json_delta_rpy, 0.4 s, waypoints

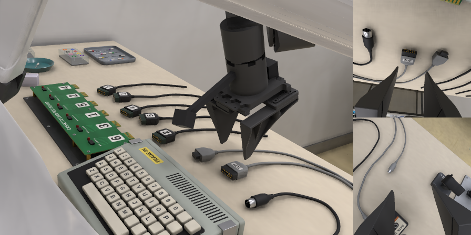R 325 -304 123, 51 11 -85, 66 -68 31, 75. L 384 47 50, 35 1 -94, -2 100 1, 54. Camera -18 -355 344, 52 74 -42, 83 -55 8

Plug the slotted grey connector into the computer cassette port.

{"left": {"position": {"x": 2.7, "y": -5.5, "z": -5.7}, "rotation": {"roll": -0.2, "pitch": -1.7, "yaw": -0.2}, "grip": 0.63}}
